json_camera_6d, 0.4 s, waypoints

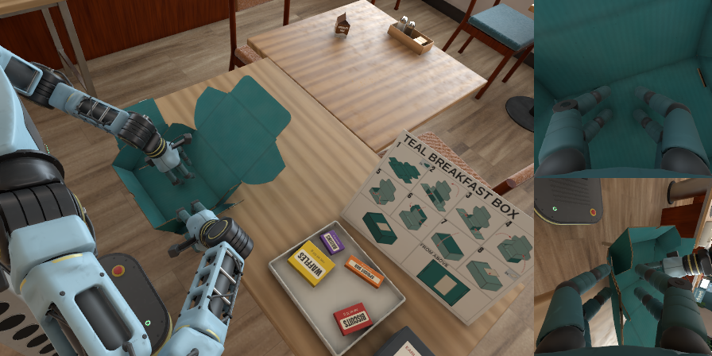R -177 108 867, -49 -4 87, -35 -90 -24, 31, tips 19 -23 131, 19 23 131, -19 24 131, -19 -23 131. L -239 -18 1071, 33 42 84, 34 78 -53, 30, tips 18 23 131, 19 -23 131, -19 -23 131, -19 23 131. Base. Camera 899, 11 -59 -80
{"right": {"position": [-0.177, 0.108, 0.867], "rotation": [-0.793, 0.428, -0.433, -0.355, -0.903, -0.242], "gripper": 0.031, "thumb": [0.019, -0.023, 0.131], "index": [0.019, 0.023, 0.131], "middle": [-0.019, 0.024, 0.131], "ring": [-0.019, -0.023, 0.131]}, "left": {"position": [-0.239, -0.018, 1.071], "rotation": [0.877, -0.466, -0.114, 0.345, 0.777, -0.526], "gripper": 0.030, "thumb": [0.018, 0.023, 0.131], "index": [0.019, -0.023, 0.131], "middle": [-0.019, -0.023, 0.131], "ring": [-0.019, 0.023, 0.131]}, "base": [0.000, 0.000, 0.000]}

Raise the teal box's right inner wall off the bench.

{"right": {"position": [-0.227, 0.037, 0.888], "rotation": [-0.776, 0.446, -0.446, -0.517, -0.855, 0.045], "gripper": 0.030, "thumb": [0.019, -0.023, 0.131], "index": [0.019, 0.023, 0.131], "middle": [-0.019, 0.024, 0.131], "ring": [-0.019, -0.023, 0.131]}, "left": {"position": [-0.240, -0.014, 1.077], "rotation": [0.877, -0.467, -0.115, 0.346, 0.778, -0.524], "gripper": 0.029, "thumb": [0.018, 0.023, 0.132], "index": [0.019, -0.023, 0.131], "middle": [-0.019, -0.021, 0.131], "ring": [-0.019, 0.025, 0.132]}, "base": [0.000, 0.000, 0.000]}
